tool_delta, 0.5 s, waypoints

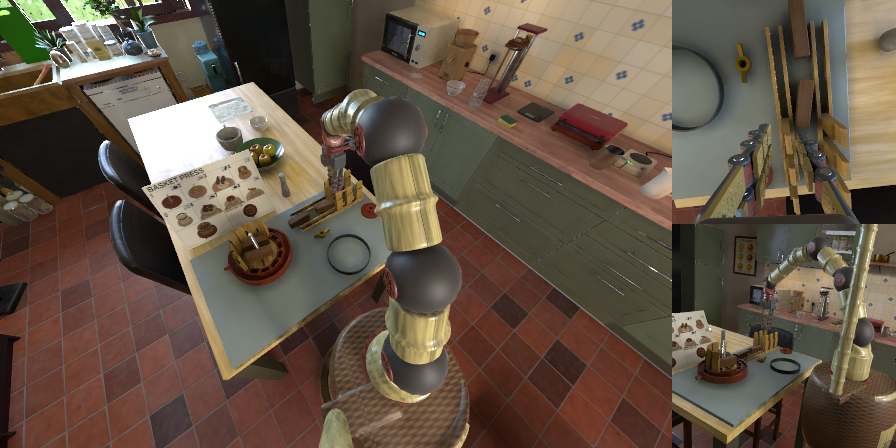R -8 704 677, -1 100 0, -51 0 86, 30. Base. Camera 911, 0 83 56, 100 0 0

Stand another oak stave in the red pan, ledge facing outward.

R471505527499499491500 B500500500
